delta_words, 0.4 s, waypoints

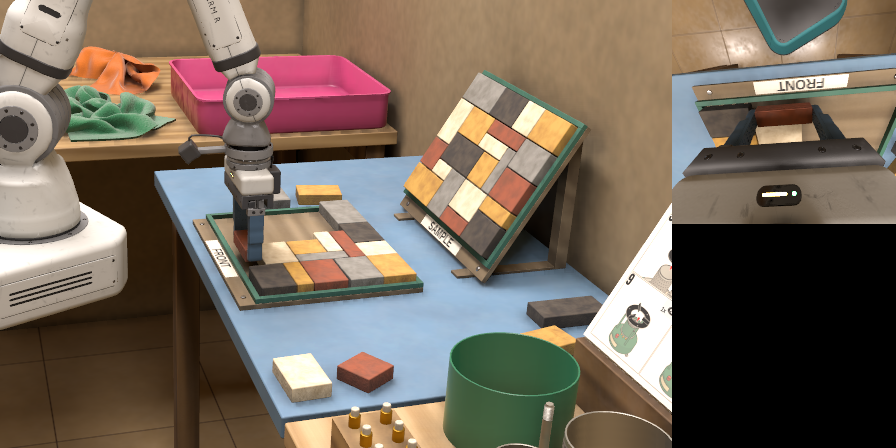R -101 616 1467, 0 100 1, -32 0 95, 76. Camera 661, 2 37 93, 100 -5 0

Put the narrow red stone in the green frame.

R down 18 close 9
